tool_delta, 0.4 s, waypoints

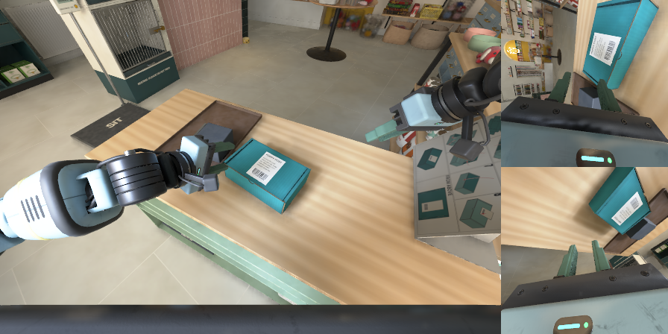R 290 283 326, -29 88 39, -95 -20 -25, 28. L -62 342 316, 55 49 68, -31 87 -37, 50. Base. Head 0 50. Camera 539, 0 77 64, 100 0 0

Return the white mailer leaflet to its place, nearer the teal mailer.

R511418444502491526500 L489497495 B500500500 E501500
